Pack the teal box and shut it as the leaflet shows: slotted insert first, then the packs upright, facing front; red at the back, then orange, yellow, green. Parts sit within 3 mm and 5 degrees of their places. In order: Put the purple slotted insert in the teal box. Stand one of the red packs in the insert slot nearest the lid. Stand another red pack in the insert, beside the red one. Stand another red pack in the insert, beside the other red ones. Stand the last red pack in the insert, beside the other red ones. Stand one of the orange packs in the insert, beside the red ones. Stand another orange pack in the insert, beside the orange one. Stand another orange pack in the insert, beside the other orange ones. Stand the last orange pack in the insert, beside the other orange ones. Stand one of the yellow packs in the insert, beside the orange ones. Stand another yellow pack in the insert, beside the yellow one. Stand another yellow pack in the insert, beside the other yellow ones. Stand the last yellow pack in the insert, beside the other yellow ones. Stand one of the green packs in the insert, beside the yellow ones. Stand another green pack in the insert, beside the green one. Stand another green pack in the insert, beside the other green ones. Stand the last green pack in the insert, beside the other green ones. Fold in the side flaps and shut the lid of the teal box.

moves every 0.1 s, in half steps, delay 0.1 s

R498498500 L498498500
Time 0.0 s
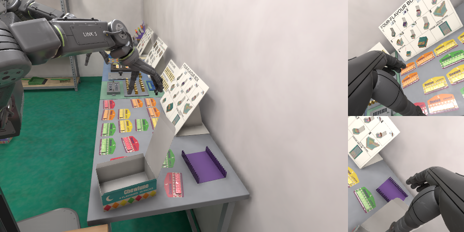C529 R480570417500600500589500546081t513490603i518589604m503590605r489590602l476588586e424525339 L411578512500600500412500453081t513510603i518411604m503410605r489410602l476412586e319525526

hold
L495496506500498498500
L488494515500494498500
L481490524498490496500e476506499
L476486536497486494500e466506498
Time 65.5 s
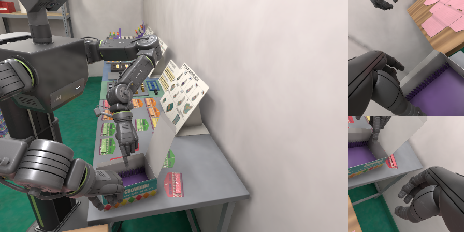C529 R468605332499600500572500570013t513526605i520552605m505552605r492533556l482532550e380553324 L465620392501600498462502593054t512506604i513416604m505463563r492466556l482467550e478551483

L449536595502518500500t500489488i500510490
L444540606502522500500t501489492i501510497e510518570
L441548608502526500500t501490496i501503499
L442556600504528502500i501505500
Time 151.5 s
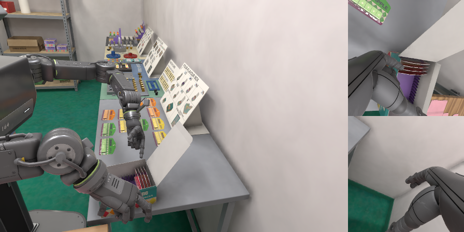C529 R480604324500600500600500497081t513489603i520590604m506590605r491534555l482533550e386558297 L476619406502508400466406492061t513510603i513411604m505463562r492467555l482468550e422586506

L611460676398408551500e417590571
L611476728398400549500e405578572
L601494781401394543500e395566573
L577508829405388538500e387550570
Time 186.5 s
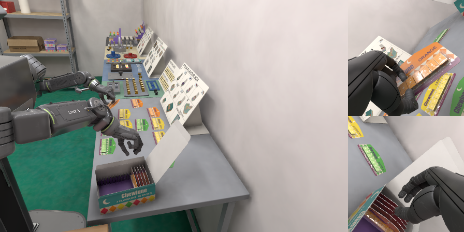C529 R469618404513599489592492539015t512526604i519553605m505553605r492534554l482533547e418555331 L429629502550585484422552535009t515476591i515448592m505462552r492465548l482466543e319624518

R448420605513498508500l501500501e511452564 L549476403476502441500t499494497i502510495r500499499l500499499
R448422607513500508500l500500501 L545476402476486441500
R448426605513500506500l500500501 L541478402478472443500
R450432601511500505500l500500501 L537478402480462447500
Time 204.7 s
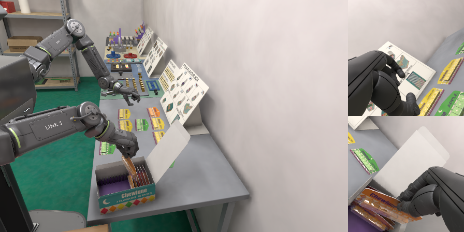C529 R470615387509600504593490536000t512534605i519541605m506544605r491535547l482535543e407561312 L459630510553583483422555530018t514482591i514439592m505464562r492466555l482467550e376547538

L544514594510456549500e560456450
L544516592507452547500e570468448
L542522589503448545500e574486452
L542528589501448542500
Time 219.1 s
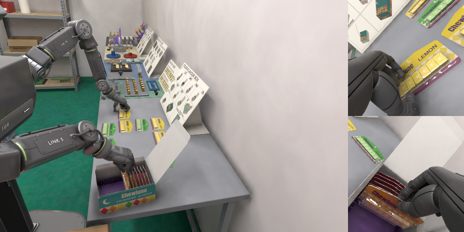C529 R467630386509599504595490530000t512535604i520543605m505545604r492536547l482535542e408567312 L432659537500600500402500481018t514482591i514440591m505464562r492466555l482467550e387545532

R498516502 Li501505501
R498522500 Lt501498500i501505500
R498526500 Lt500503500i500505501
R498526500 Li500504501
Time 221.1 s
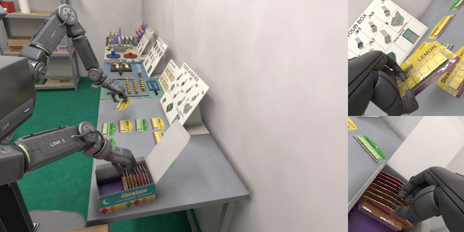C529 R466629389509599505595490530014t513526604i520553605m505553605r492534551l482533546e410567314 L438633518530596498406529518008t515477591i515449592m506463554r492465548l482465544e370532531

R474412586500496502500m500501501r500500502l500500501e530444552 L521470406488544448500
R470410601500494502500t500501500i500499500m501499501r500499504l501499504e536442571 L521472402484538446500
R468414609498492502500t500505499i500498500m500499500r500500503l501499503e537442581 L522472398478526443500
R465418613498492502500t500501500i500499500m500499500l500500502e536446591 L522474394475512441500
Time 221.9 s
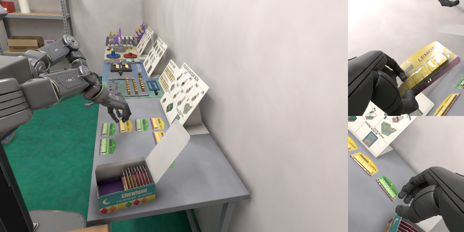C529 R456600428507600503593492537012t513527604i520552606m506552605r492534555l482533550e420547342 L448623481582552478451585519009t515477591i515449592m506463554r492465548l482465543e362580546

R473452581 L511480403487450452500e479784417
R480466556 L509480402491448455500
R489482527 L507480400495446457500
R495492509 L508480398499444460500
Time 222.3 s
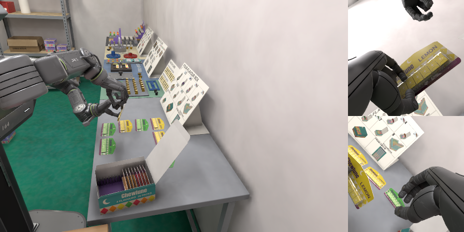C529 R452593440506600502592493538013t512526605i520553605m505552605r492534555l482533550e421542353 L450618465597525504474597502008t515477591i515449592m506463554r492465548l482465543e360627527

L502480398502446462500e524644307
L497478403504450466500e514608308
L491480418503460474500e500570337
L489484440504472482500e494540379
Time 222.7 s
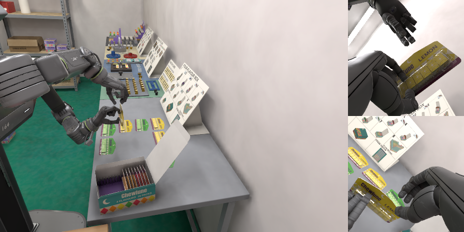C529 R452593440506600503592493538013t512526605i520553605m505552605r492534555l482533550e421542354 L451615451594506533494600499008t515477591i515449592m506463554r492465548l482465543e363646501

L492490467503486490500t499494497m500499499r500499499l500500499e494518433
L495496487
hold
hold
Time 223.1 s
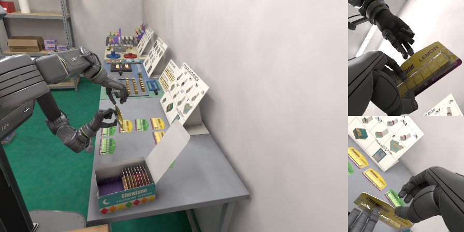C529 R452593440506600503592493538013t512526605i520553605m505552605r492534555l482533550e421542354 L450613445591500542500600500009t514477591i515449592m505462553r492464547l481465543e362651485

hold
R498510498502494500500
R500522496504488500500
R500530496504488500500
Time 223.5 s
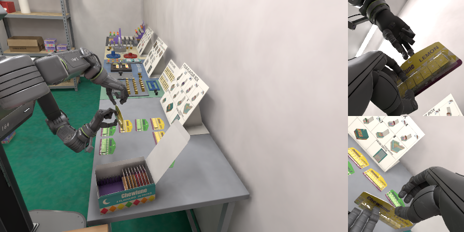C529 R452595440506600504591493541013t512526605i520553605m505552605r492534555l482533550e421544353 L450613445591500542500600500009t514477591i515449592m505462553r492464547l481465543e362651485

R498530496502492500500
R496524498
R496516500t500504500i500499501m500498501
R498510502t500506500i500496501m500496501
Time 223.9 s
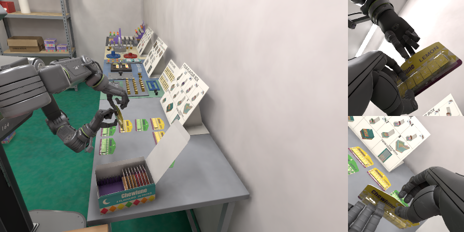C529 R452599439506600505589493544013t512526605i520553605m505552605r492534555l482533550e422547351 L450613445591500541500600500009t514477591i515449592m505462553r492464547l481465543e362651485

R498506500t500506500i500495500m500495500
Rt500506500i500493500m500494500
Rt500506500i500493500m500494500
R498500500i500494500m500495500
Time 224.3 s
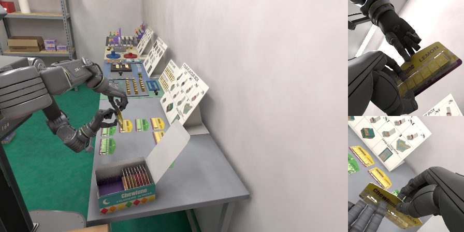C529 R452601440506600505589493544000t513533605i520547606m505546606r492534555l482533550e423548352 L450613445591500541500600500009t514477591i515449592m505462553r492464547l481465543e362651485

Rt501506498i499497498m500498498 Lt499495497i501508496
R498500498t501512495i498496497m499496496r500500498l501500498 L496498496t500498499i500503499
R497500494t502516492i498494496m499494495 L497498494t500501500i500499500e490504483
Rt502515493m499493496r500500498 L491498491t500502500i500499500e482506478
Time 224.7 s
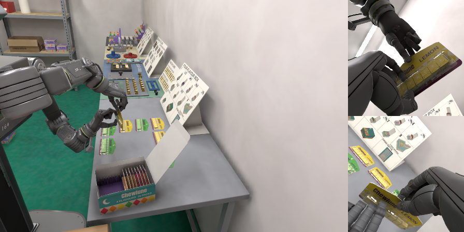C529 R452601440506600505589493544000t512536605i520545605m505545605r492534554l482533549e423548352 L449613445591500541500600500009t513477591i515448592m505462553r492464547l481465543e362651485

Rt502514494i499492497r500500498l500500498 L481500490t500503500i500498500e474506479
Rm499492497r500500498 L462502484t500503500i500498500
R500498498r500500498l500500498 L445504486t500505500i500493499m500501501r500501501l500500501
R508504487 L448510514500502500500i499493499m500501504r500502503e470492537
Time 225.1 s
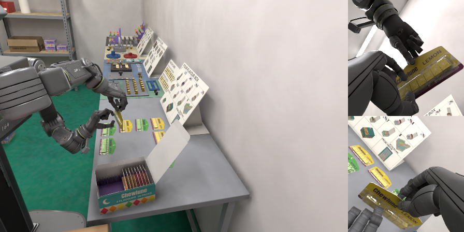C529 R452601439506600505589493544000t512536604i521545605m504545605r492534551l482533546e423548351 L444613442591500541499600500016t513481591i515444592m506462553r492465547l481465543e356652482

R516512468500498500500r500500498l501501498 L462516550500508504500t500501499m500500505r500501505l500501503e471482575
R524520434500490500500 L485516577498524514500m500500505l501502504e471464617
R527526404500482498500r499500498l500501498 L502512587497540524500m500500505r500500502l501501505e470444643
R522528376500476498500 L512504586498550532500m500501504r500500502l500500503e478418661
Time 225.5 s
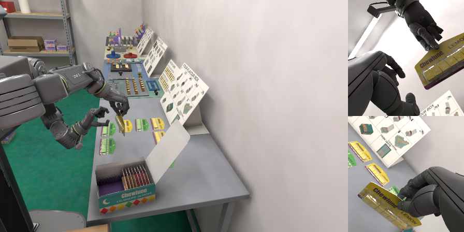C529 R456603431506600505588493547000t512536604i521544605m504544605r492534550l483534544e422550345 L440616452594506533494600500019t513482590i514439592m506463558r492466552l482467546e351649493

R514530361500478498500 L517500578500554536500m500501503l500500502e489392666
R510530354498494498500r500501499l500501499 L522498575502552538500r500500502e504364663
R508530356498514498500 L526498575503550541500r500500502
R513530367498530498500 L531496580507544547500l501500501
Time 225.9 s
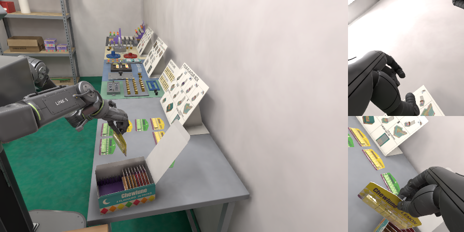C529 R459609407507600506583491555000t512536604i521544605m504544605r491534548l482535543e414556322 L444618465596527500473596505018t513482590i514439592m506464562r492466554l482467549e349631523

R517530381498538498500e449522438 L535494584508536551500r500500502
R522524416498532500500r500501499 L536494576508522551500r500500501e596218573
R524518450500520500500 L539494567509510549500e617220519
R521512474500510500500 L542492573509494547500e593260478
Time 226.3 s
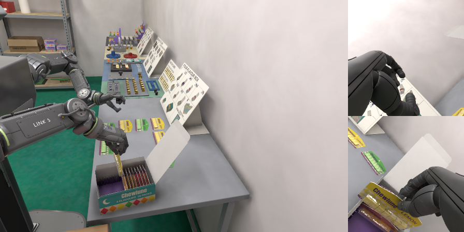C529 R462614388509600504592490538000t512536604i521544605m504544605r492535547l482535543e404560310 L449619479581555482447583518018t513482590i514439592m506464562r492466555l482467550e359589545

R513506487 L547492582509480549500e561310459
L546492588506470551500e540354450
L546490590503466547500e536380446
L543492579500468538500e539400444
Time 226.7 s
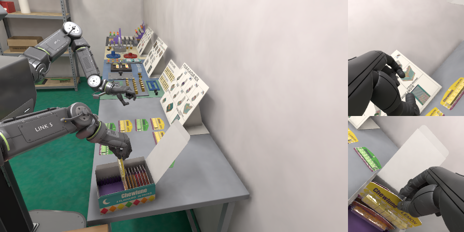C529 R465615385509600504593490536000t512536604i521544605m504544605r492536547l482535543e404561309 L458619495559581493420559512018t513482590i514439592m506464562r492466555l482467550e373547538

L537492563499476524500e538426450
L525494543499486512500e528454463
Le516476480
L503496510
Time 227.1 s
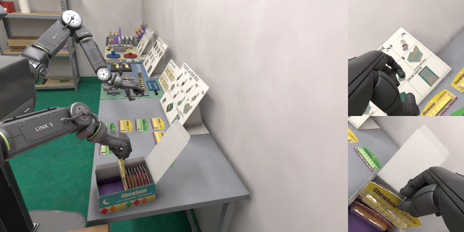C529 R465615385509600504593490536000t512536604i521544605m504544605r492536547l482535543e404561309 L463619504550587498413550503018t513482590i514439592m506464562r492466555l482467550e377538532

hold
hold
hold
R496510500496500498500
R496520500494500495500
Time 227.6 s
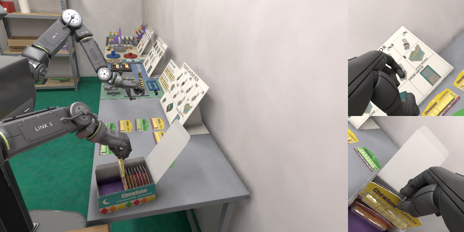C529 R465615385509600504593490536000t512536604i521544605m504544605r492536547l482535543e404561309 L463619505550587498413550502018t513482590i514439592m506464562r492466555l482467550e378537531

R494524499493500495500
R496524500493500495500
R496530500t501514494m500492495r500501500
R498538500
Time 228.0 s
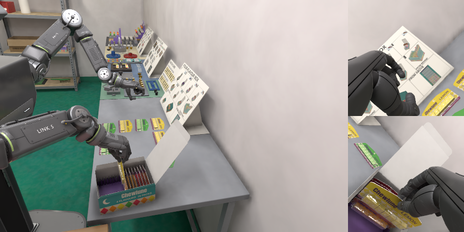C529 R464619385512599500593489536000t512536604i521544605m504544605r492536547l482535543e405563310 L463619505550587498413550502018t513482590i514439592m506464562r492466555l482467550e378537531

R498544498
R498542498
R498534500
R498526500
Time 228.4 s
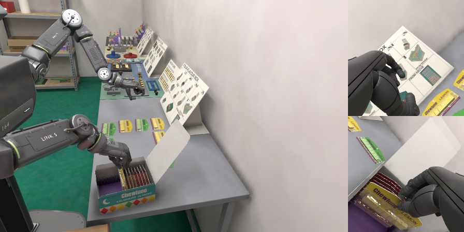C529 R464627385512599499593489536000t512535604i521544605m504544605r492536547l482535543e407568310 L463619505550587498413550502018t513482590i514439592m506464562r492466555l482467550e378537531

R498516500
hold
hold
hold
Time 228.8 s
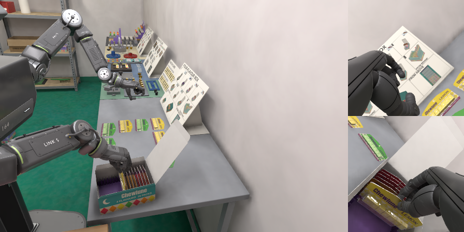C529 R465630385512599499593489536000t512535604i521544605m504544605r492536547l482535543e407569311 L463619505550587498413550502018t513482590i514439592m506464562r492466555l482467550e378537531

R498504498502500500500
R498510498504498502500
R498518498504498502500
R498522498
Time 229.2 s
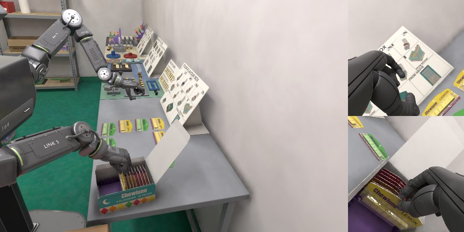C529 R465632385512599500592489537000t512535604i521544605m504544605r492536547l482535543e407570310 L463619505550587498413550502018t513482590i514439592m505464562r492466555l482467550e378537531

R498524498e504508502
R498522500
R498516500
hold
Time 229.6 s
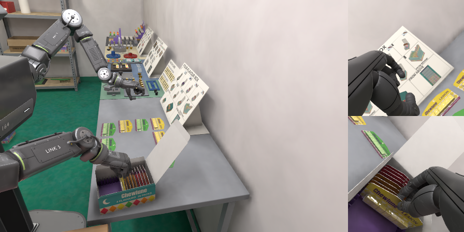C529 R465636385511599501592489537000t512535604i521544605m504544605r492536547l482535543e407572311 L463619505550587498413550502018t513482590i514439592m506464562r492466555l482467550e378537531

hold
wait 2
L497498492498502500500
L497498477492510499500
L495498453484520500500
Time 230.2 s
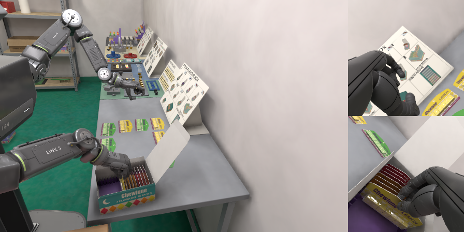C529 R465637385511599501592489537000t512535604i521544605m504544605r492536547l482535543e407572311 L463618504550587498413550502018t513482590i514439592m506464562r492466555l482467550e378537531

L490494430478532500500e487536525
L482492411472542501500e482548530
L473488398470550501500e476566537
L463488397472556503500e467586545
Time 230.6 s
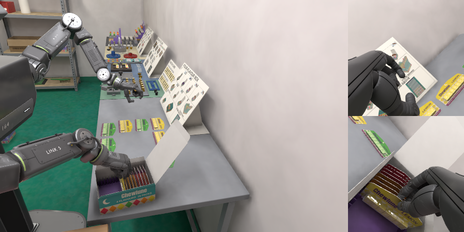C529 R465637385511599501592489537000t512535604i521544605m504544605r492536547l482535543e407572311 L462618493548585479415551511018t513482590i514439592m505464562r492466555l482467550e376542535

Rt502515494i497492497m501493497 L454488406480556502500e461602546
L452494426490552503500e457616543
L459500449502542502500e460628538
Ri498493497m499494497 L472510477512528501500e459638528
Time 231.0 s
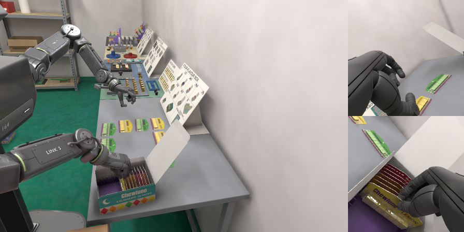C529 R465636385511599501592489537000t512535604i519544605m506544605r492536547l482535543e407572311 L454616473533581452422552535018t513482590i514439592m506464562r492466555l482467550e368562544

L491516507522508499500e460642518
L510518533527488497500e461642504
L525514561527470495500e467622492
L537508581525454495500e472610485
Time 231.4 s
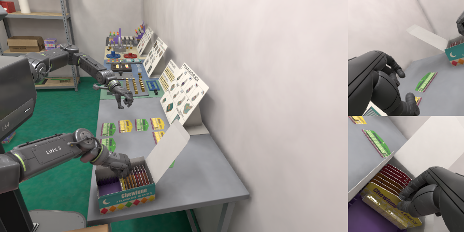C529 R465636385511599501592489537000t512535604i519544605m506544605r492536547l482535543e407572311 L453619474531586460424548544018t513482590i514439592m506464562r492466555l482467550e362581546

L540502595521444492500
L535496599515440492500
L528492594511442491500
L519490581507448491500
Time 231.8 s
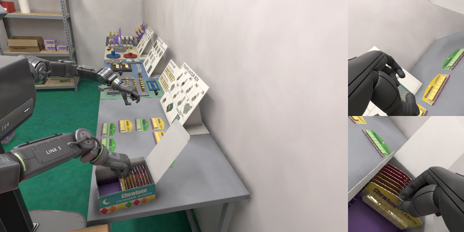C529 R465637385511599501592489537000t512535604i519544605m506544605r492536547l482535543e407572311 L460620491543589483415546525018t513482590i514439592m506464562r492466555l482467550e357600543

L511490562505460493500
L504492539503474494500
hold
hold
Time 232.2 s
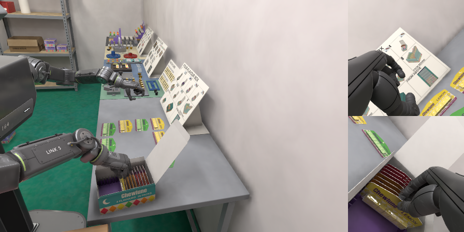C529 R465637385511599501592489537000t512535604i519544605m506544605r492536547l482535543e407572311 L463619505550587498413550502018t513482590i514439592m506464562r492466555l482467550e355610538

Rt501515494i500494498
hold
hold
R498500500t500508497i499496498m499496498 L507504489
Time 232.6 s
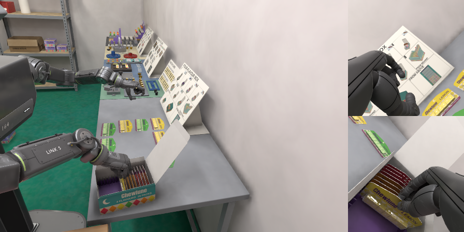C529 R465637385511599501592489537000t512536604i520545605m506545605r492536547l482535543e407572311 L463618505550587499413550502018t513482590i514439592m505464562r492466555l482467550e356611538

R498502500t500499500i499500500m500499500 L519512476500500502500
Rt500499500i499501500m500501500 L539524458499494510500
Rt500499500i499502500m500502500 L557534444498488520500
R498492498t500499500i500502500m500502500 L570544433496484532500
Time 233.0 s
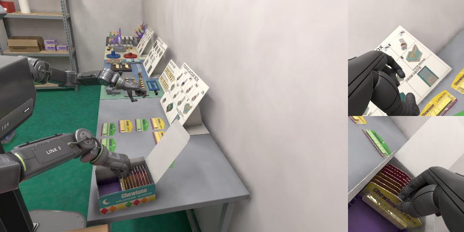C529 R464637385511599501592489537000t512533604i519546606m506546606r492536547l482535543e408572311 L468622500547588499412547500018t513482590i514439592m506464562r492466555l482467550e366614536

R498482498t500501500i500499500m500499500 L575550426495480542500
R498468504t500495500i500505500m500505500r500500501l500500501 L573554424497480546500e645532412
R494456513t500494500m500506500r500498503l500499503 L567558425497480548500e634502419
R490438537r500497504l501498503 L558566436497480544500e612482434
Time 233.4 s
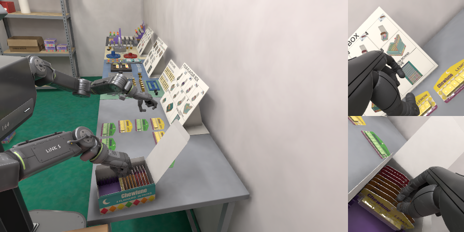C529 R465633386511599501592489537005t512531604i519548605m506549605r492536548l482535543e407570311 L481632488523597501403523487018t513482590i514439592m506464562r492466555l482467550e391620522

R483420562502500502500i501502500m499502500r500499504l500499504 L548572451498482536500e588472448
R478412588r500500503 L532566469497486524500e556476468
R474410604502498504500r500500503l500500503 L516550486498492514500e530480485
R471414613t500499500 L503528494e513490495
